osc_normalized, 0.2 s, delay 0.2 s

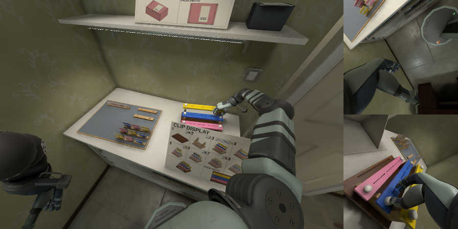R 466 -560 138, 1 1 -100, 56 83 1, 25, tips 14 20 105, 20 58 105, 6 58 105, -8 34 55. L 265 248 337, -71 44 -55, -62 0 79, 81, tips 13 10 103, 18 -89 104, 3 -90 105, -11 -90 102. Base. Head -26 47. Camera 125 -37 718, 61 -29 -73, -43 -90 0

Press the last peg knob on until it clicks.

[-0.001, 0.009, -0.041, 0.000, 0.000, 0.000, 0.39, -0.003, 0.006, -0.007, 0.000, 0.000, 0.000, 0.000, 0.000, 0.000, 0.000, 0.000, 0.000, 0.000, 0.006, -0.001, -0.003, -0.002, 0.000, -1.00, 0.000, 0.000, 0.000, 0.000, 0.000, 0.000, 0.000, 0.000, 0.000, 0.000, 0.000, 0.000, 0.000, 0.000, 0.000, 0.000, 0.000]
